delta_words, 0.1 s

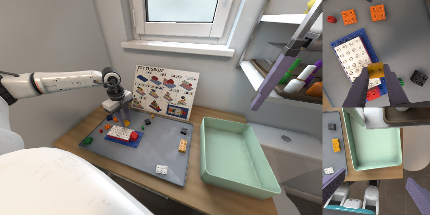R 281 156 161, 0 100 0, 85 0 -52, 128. L -192 434 393, 0 100 1, 54 -1 84, 30. Base. Head 31 40. Camera 514, 0 64 77, 100 0 0

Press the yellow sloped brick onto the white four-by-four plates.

R right 0 L right 14 near 35 ccw 13 close 12
